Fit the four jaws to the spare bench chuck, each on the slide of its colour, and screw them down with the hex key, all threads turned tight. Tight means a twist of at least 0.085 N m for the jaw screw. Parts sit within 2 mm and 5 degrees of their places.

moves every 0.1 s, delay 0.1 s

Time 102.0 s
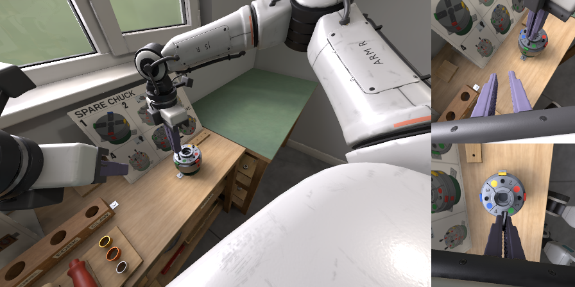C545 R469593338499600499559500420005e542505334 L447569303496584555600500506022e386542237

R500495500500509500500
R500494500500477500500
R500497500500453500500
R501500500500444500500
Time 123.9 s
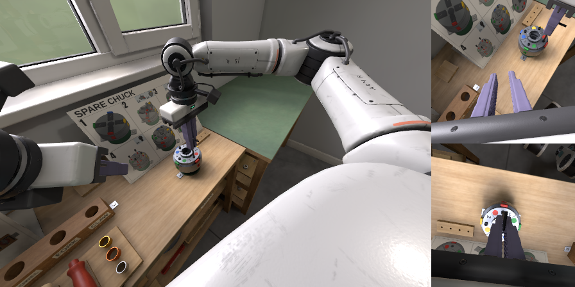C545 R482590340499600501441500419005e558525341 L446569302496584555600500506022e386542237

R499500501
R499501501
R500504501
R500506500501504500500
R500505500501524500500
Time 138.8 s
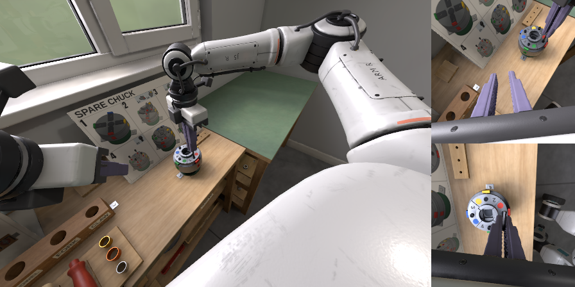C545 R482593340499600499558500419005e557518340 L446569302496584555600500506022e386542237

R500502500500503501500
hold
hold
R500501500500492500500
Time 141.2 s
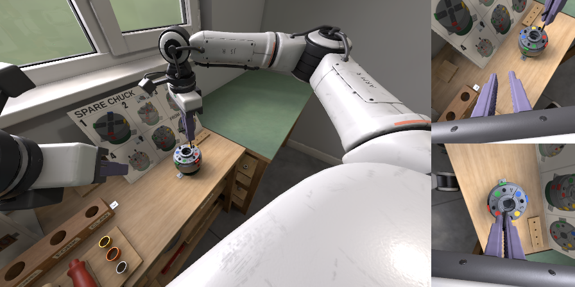C545 R480586346498600500441499581005e556524341 L446569302496584555600500506022e386542237

R499499505501444500500
R498498505501444500500
R499499506501444499500
R499499506502444499500
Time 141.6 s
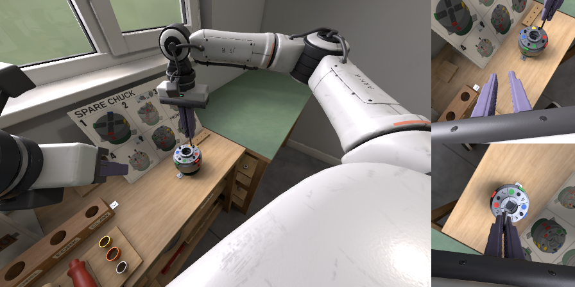C545 R479585349498600500400498509005e555525341 L447569302496584555600500506022e386542237

R498499505502445500500
R498498505501448500500e498500500
R499499505501454499500e497499500
R500499503501472499500e499500500
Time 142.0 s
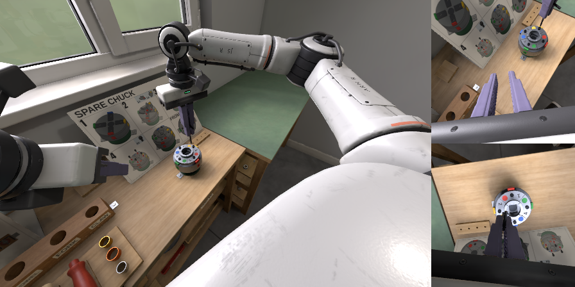C545 R479585351498600501420499440005e554526342 L447569302496584555600500506022e386542237

R500500501
hold
R500500500500500500500
hold
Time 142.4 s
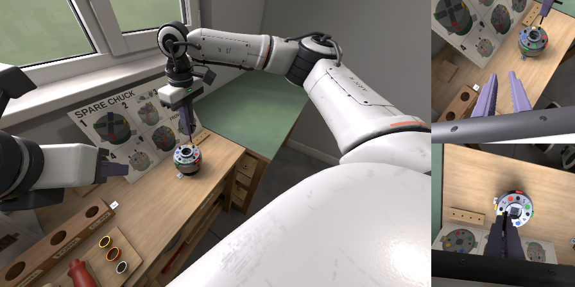C545 R479585352499600501444500417005e553526342 L447570302496584555600500506022e386542237

R500501500500502500500
R501504501500511500500
R503508502500521500500
R503512503500522500500
R503514502500518500500
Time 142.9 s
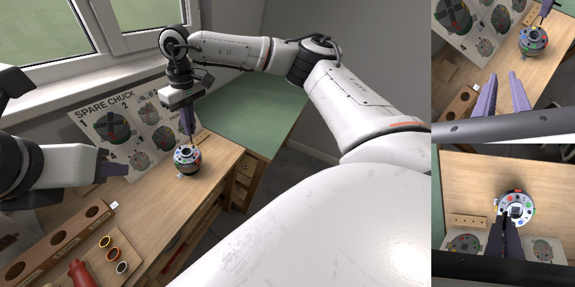C545 R479587352499600501431500427005e554527342 L447570302496584555600500506022e386542237

R501512501500511500500
R500508500
R500504500
hold
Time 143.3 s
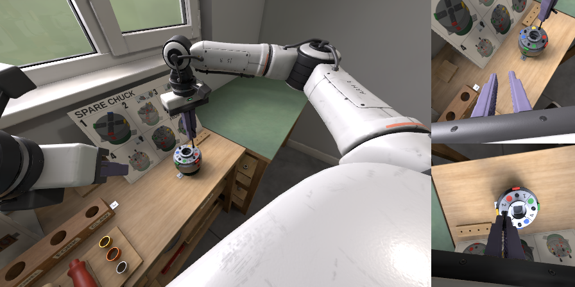C545 R480592353499600502420500441005e555529342 L447570302496584555600500506022e386542237

hold
R500501500500524500500
R501501500500548500500
R501501500500556500500e500494499
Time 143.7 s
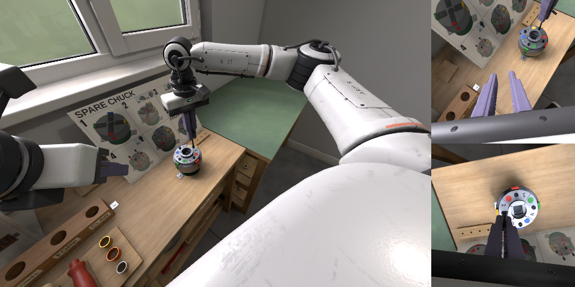C545 R480592353499600502412500452005e555529342 L447570302496584555600500506022e386542237

R501501500500557500500
R500501500500557500500
R500501500500557500500
R500501500500557500500
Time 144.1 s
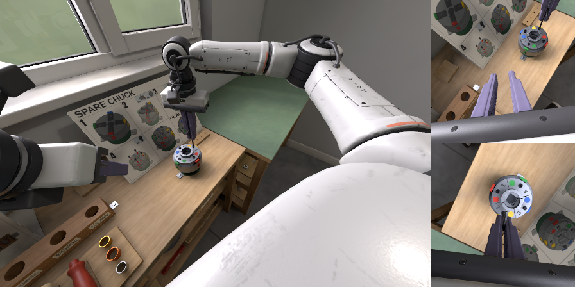C545 R480592353501600502407500536005e554527342 L446569302496584555600500506022e386542237

R501501500500557500500
R500501500500557500500e500495499
R500501500500557500500
R500501500500557500500
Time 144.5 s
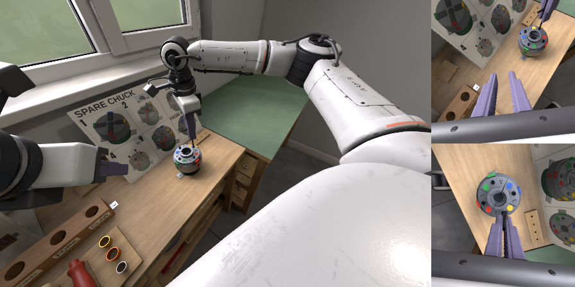C545 R480592353502600501466500594005e553526341 L447569302496584555600500506022e386542237

R500501500500557500500
R500501500500557500500
R500501500500557500500
R500501500501557500500
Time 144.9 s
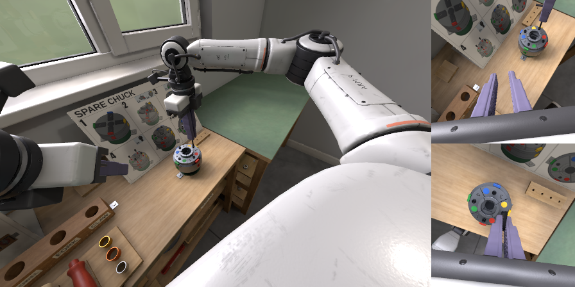C545 R480592353502600499540500592005e553525341 L447569302496584555600500506022e386542237

R500501500501558500500e502493499
R500501500500558500500
R500501500500557500500
R500501500500557500500
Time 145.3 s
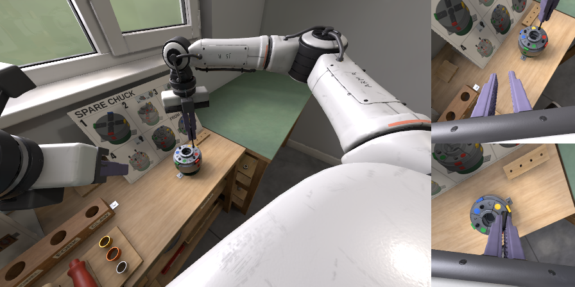C545 R480592353500600498598500517005e554523341 L447569303496584555600500506022e386542237

R500501500500557500500
R500501501500557500500
R500501501500557499500
R500502501499557499500e500492498
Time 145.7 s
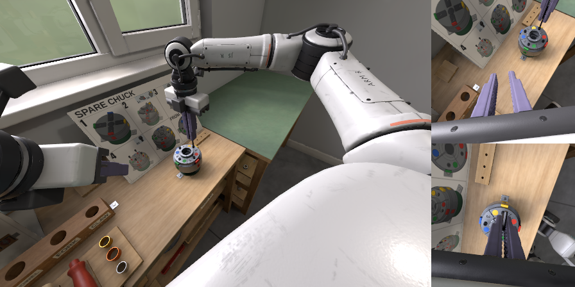C545 R480592353498600499577501436005e555522341 L447569302496584555600500506022e386542237

R500501501500553499500
R500497500500533499500
R500494500500507500500
R500493500500477500500
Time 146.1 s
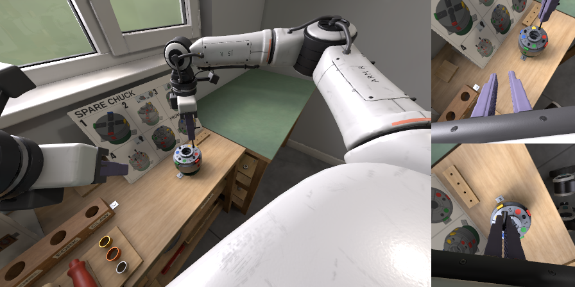C545 R480592353498600500517500401005e555519340 L447569302496584555600500506022e386542237

R500496500500454500500
R500500500500443500500
R500500500500441500500
R501500500500442500500
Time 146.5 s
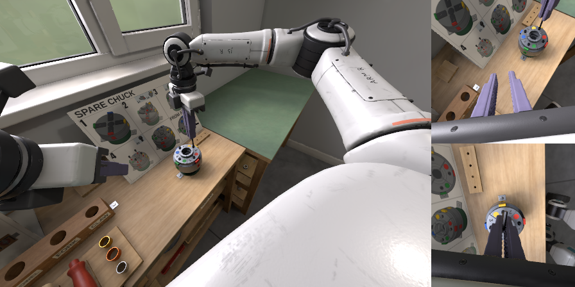C545 R480590353499600498568500426005e555521340 L447569302496584555600500506022e386542237

R501500500500442500500
R500500500500441501500e500501500
R500500500500441501500
R500500500500441500500
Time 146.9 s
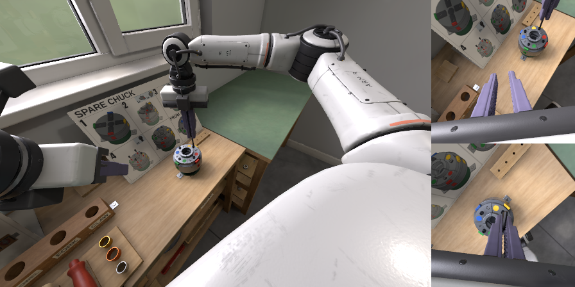C545 R480590353500600498600500506005e554523341 L447569302496584555600500506022e386542237

R501501500500441500500
R500500500500442500500
R501500500500442500500
R500500501500441500500
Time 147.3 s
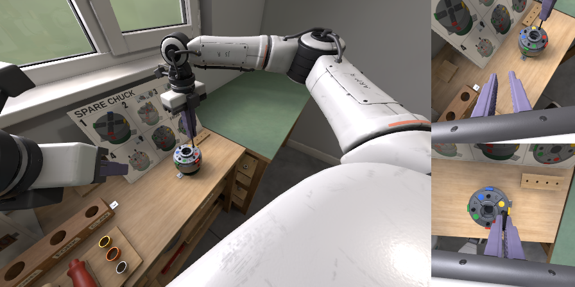C545 R480590353502600499558500581005e553525341 L447569302496584555600500506022e386542237

R500500501500441501500e502499500
R500500500500441500500
R500500500500442500500
R499501500500442500500
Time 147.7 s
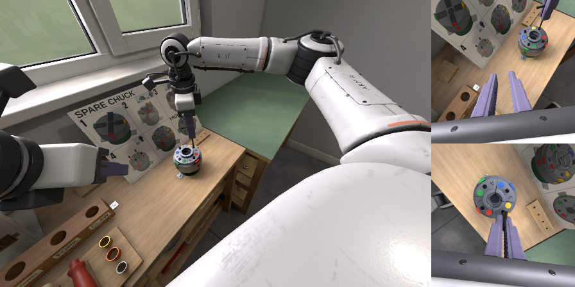C545 R480590353502600501473500596005e553526341 L447569302496584555600500506022e386542237

R500500501500441500500
R500500501500441500500
R499500500500441500500
R499500500500441500500
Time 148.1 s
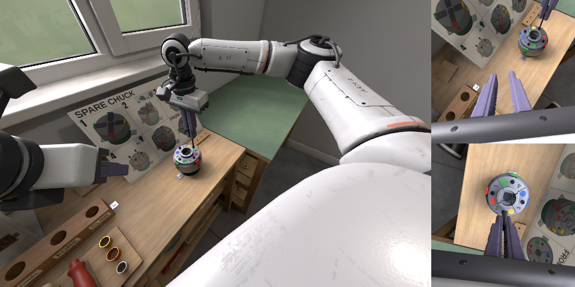C545 R480590353500600502408500540005e554528342 L447570302496584555600500506022e386542237

R500500500500442500500e501500500
R500500500500442500500
R499500500500445500500
R500500500500466500500
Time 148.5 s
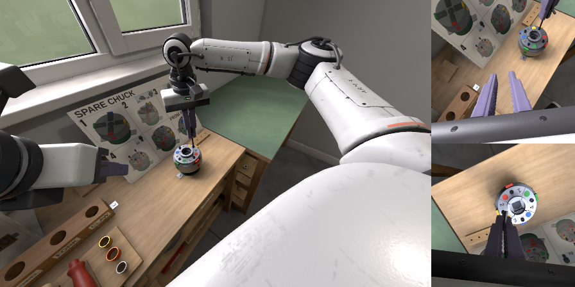C545 R480590353499600501411500454005e555528342 L446569302496584555600500506022e386542237

R500500500501488500500
hold
hold
R500500499
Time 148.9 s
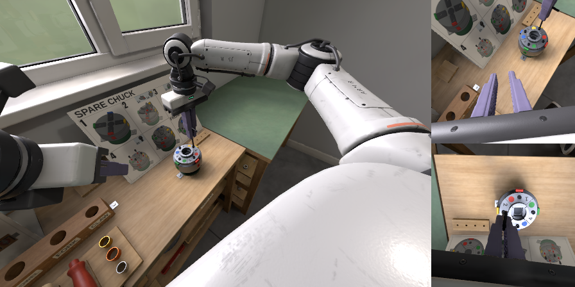C545 R480590353498600502429500429005e555529342 L446569302496584555600500506022e386542237

R500501499
R500504499
R500506500499504500500
R500504500499525500500
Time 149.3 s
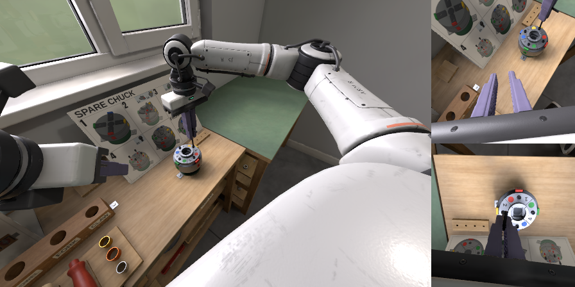C545 R480591353498600502429500429005e555529342 L447569302496584555600500506022e386542237

R501503500500547500500
R501501499500556500500e497496500
R501501500499558500500
R501501500499559500500
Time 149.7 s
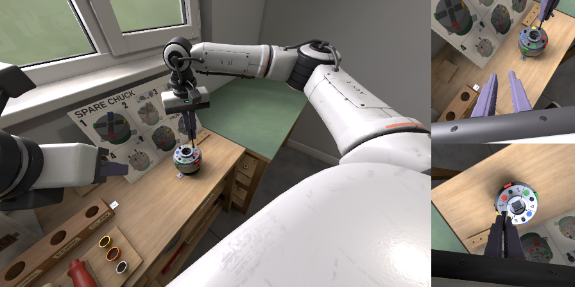C545 R480592353499600503402500480005e555529342 L447570302496584555600500506022e386542237

R500501499499559500500
R500501499500558500500e498494499
R500501499500558500500
R500501499499559500500
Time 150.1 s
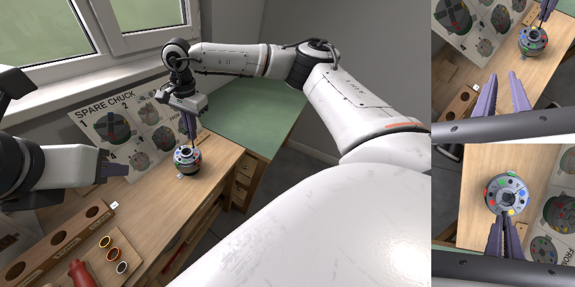C545 R480592353501600502423500564005e554528342 L446570302496584555600500506022e386542237

R500501499499559500500
R500501499500559500500
R500501499500559500500
R500501499500558500500
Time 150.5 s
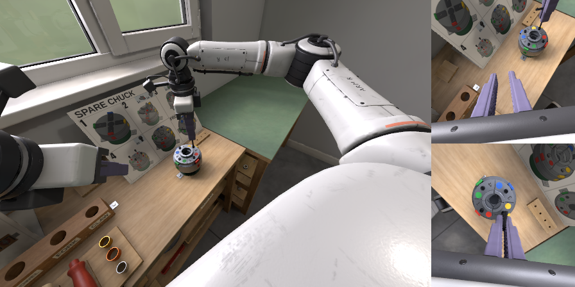C545 R480592353502600500502500600005e553527342 L446569302496584555600500506022e386542237

R500501499500558500500e503495499
R500501499500559500500
R500501499500559500500
R500501500500559500500
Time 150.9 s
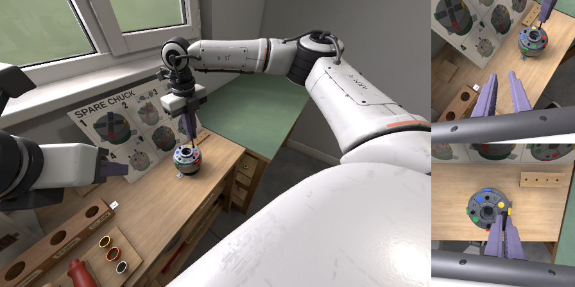C545 R480592353501600499579500562005e554525341 L447569302496584555600500506022e386542237

R500501500499558500500
R500501500499558500500
R500501500500559500500e502494499
R500501500500559500500
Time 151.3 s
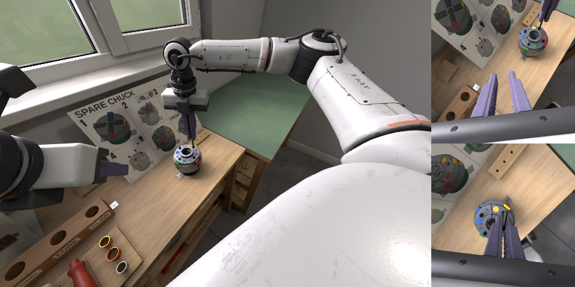C545 R480592353499600498598500478005e555525341 L447569302496584555600500506022e386542237

R500501500500559500500
R500501500499559499500
R500501500499554499500
R500497500500534500500
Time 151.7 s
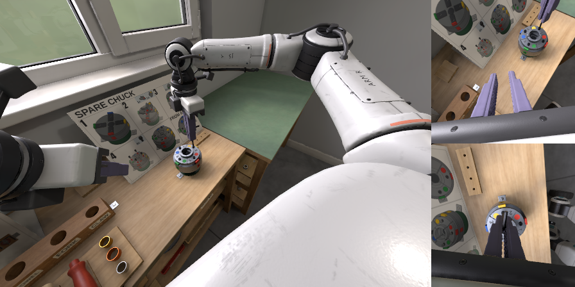C545 R480592353498600499544500410005e555522341 L447570302496584555600500506022e386542237

R500494500500508500500
R500493500499477500500
R500496499500453500500e498500500
R500499500500443500500e498501500
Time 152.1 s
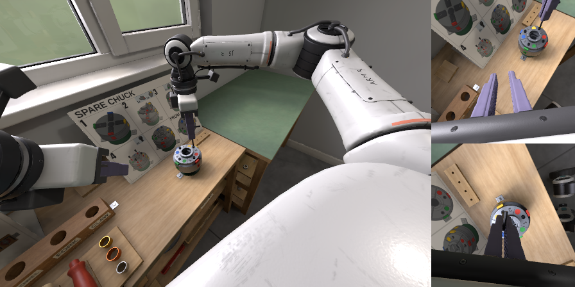C545 R480591353498600499531500405005e555522341 L447569302496584555600500506022e386542237

R500500500501442500500
R500500500500442500500
R501500500500441500500
R501500500500441500500
